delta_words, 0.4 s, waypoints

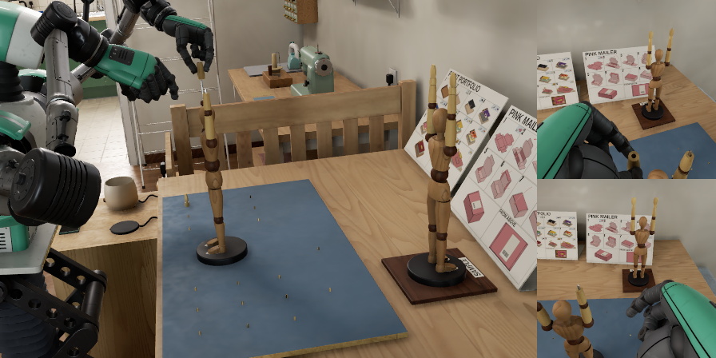R -238 249 1133, 10 82 57, 98 0 -18, 47, tips 15 4 124, 15 89 125, 6 44 74, -10 41 66, -21 39 59. L -165 236 1315, 13 82 -56, -98 4 -17, 3, tips 16 -33 124, 16 -59 126, 7 -44 66, -10 -42 58, -21 -41 53. Base. Camera 679, -3 36 93, 100 7 0

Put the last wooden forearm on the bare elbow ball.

R right 0 close 1t500501500i500500500m500500501r500500500l500500500 L down 26 tipaway 0 close 3t501495499i501505499m500500500r500500500l500500500 B500500500
